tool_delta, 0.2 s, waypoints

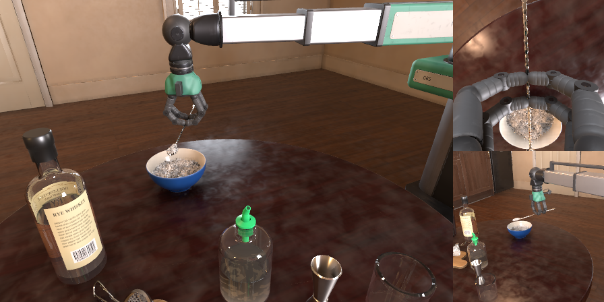R -117 329 786, 1 100 7, 99 0 -12, 0, tips 18 -8 130, 18 7 130, -18 7 130, -18 -7 130. Camera 444, -1 47 88, 100 2 0

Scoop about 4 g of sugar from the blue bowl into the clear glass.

R504503501500490500500t500507496i500487491m500487491r500514491
